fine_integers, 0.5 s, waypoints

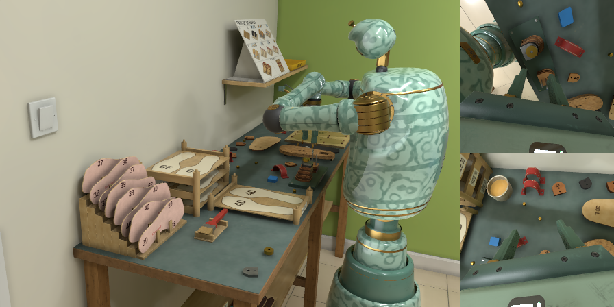R 487 -211 175, 58 24 -78, 38 -92 0, 74. L 312 -88 171, 0 1 -100, 82 -57 0, 40. Base. Camera -67 1634 645, 36 -88 -30, -92 -39 2
48700,-21099,17466,-27897,-5551,-9841,7405,31196,-8769,17101,-27769,-14546,-136,4049,0,0,0

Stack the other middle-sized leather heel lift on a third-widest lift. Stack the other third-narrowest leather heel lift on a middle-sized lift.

48699,-21109,17468,-27889,-5549,-9841,7405,31193,-8780,17101,-27763,-14529,-171,4049,14,-9033,21
